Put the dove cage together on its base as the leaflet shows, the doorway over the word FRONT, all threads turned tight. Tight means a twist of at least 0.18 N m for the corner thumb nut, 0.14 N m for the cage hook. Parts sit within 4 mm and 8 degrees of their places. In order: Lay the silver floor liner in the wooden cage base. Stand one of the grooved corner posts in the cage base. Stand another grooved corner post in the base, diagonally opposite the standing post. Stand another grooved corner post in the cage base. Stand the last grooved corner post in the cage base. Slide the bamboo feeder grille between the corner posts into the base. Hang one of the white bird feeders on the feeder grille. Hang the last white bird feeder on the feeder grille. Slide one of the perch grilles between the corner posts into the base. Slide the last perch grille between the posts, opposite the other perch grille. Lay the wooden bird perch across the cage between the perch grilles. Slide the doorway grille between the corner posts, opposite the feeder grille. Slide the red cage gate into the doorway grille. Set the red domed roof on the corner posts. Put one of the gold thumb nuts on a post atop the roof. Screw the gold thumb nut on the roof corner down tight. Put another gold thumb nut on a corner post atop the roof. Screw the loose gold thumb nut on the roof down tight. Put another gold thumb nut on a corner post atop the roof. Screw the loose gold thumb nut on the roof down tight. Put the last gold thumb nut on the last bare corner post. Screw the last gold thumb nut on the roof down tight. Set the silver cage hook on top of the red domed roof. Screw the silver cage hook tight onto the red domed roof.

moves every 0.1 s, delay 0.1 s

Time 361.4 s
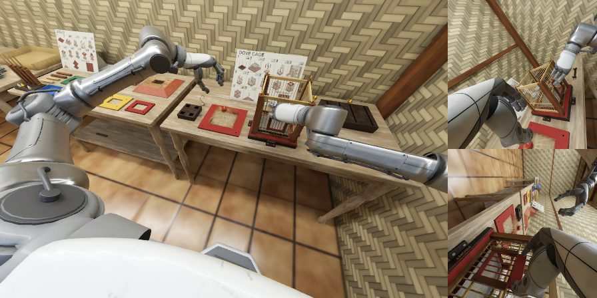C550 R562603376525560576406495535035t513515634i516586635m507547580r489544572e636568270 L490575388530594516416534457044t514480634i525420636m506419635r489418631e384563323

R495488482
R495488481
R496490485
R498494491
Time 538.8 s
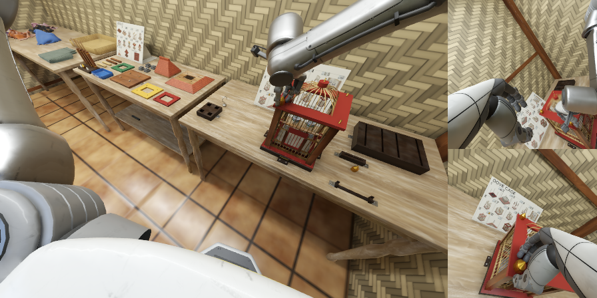C550 R553578368500600500578500563034t514526634i526575635m506576636r489543571e582486287 L509502375532594513413534465042t514478634i525420635m507420635r489420631e402502323

hold
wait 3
R501498499
hold
hold
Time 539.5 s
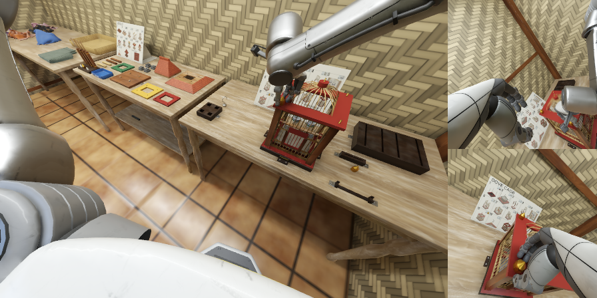C550 R554577368501600500579500562034t514526634i526575635m506576636r489543571e582486287 L509502375532594513413534465042t514478634i525420635m507420635r489420631e402502323

R501499498
hold
R501498498t500499500i500502500m500501499
R501490498t500497500i500503500m500503500
R501479499
R501466499
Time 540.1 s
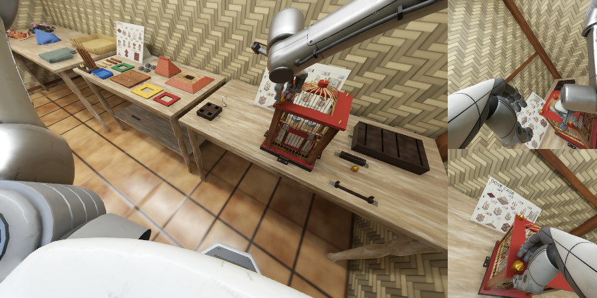C550 R554575368501600500579500562037t514524634i526578635m506577635r489543571e582485287 L509502375532594513413534465042t514478634i525420635m507420635r489420631e402502323

R502457498e500485487
R507458496500496500500e506486484
R513465494500490500500e517490482
R524479491500483500500e532496479
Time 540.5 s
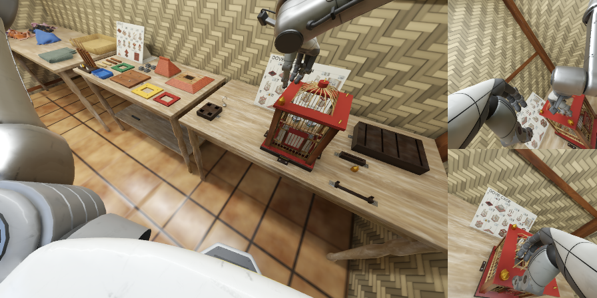C550 R556558367500600500576500565039t514523634i526578635m506578636r489543571e584479281 L509502375532594513413534465042t514478634i525420635m507420635r489420631e402502323

R533491488500478500500e546502476
R539501485500473500500e555509473
R542506484500471501500e557515469
R542507483500470501500
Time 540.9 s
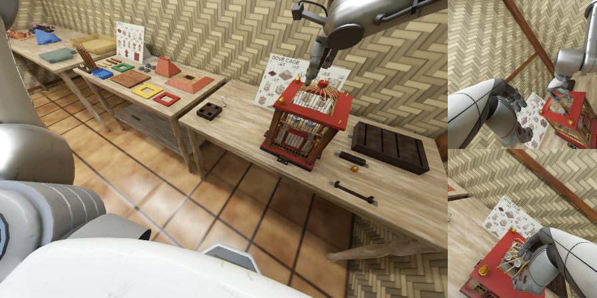C550 R570555363501600500548499588039t514523634i526578635m506578636r489543571e603479269 L509502375532594513413534465042t514478634i525420635m507420635r489420631e402502324

R542507483500469500500
R542507484500469500500
R543508484500470501500
R543508484500470501500
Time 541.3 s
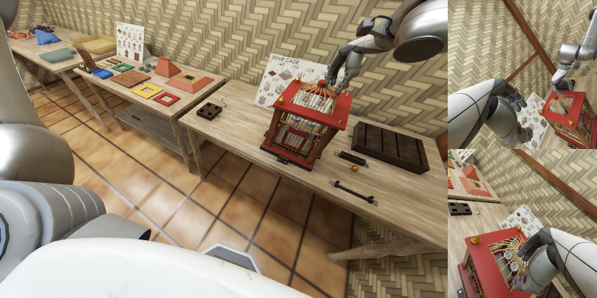C550 R588558356501600500503500600039t514523634i526578635m506578636r489543571e625488254 L509502375532594513413534465042t514478634i525420635m507420635r489420631e401502324

R543507484500469501500
R542507485499469500500
R542507485499470500500e517525493
R541507485499470500500e514525498
